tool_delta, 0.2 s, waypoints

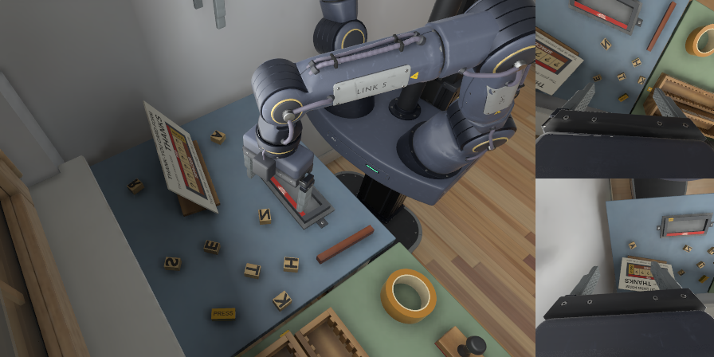R -132 471 814, 1 100 1, 59 0 -81, 92. L 20 559 386, 0 100 0, 77 0 -64, 106. Base. Camera 849, 1 81 59, 100 -1 0

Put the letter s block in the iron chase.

R476538522499502523460 L488544500500500471460 B500500500
